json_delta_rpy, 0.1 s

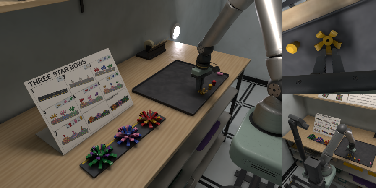R 412 -171 833, 0 0 -100, 28 96 0, 11. Camera 50 863 1455, 49 -68 -53, -81 -59 0

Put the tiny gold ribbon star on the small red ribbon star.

{"arm": {"position": {"x": 0.0, "y": 0.0, "z": 5.5}, "grip": 0.06}}
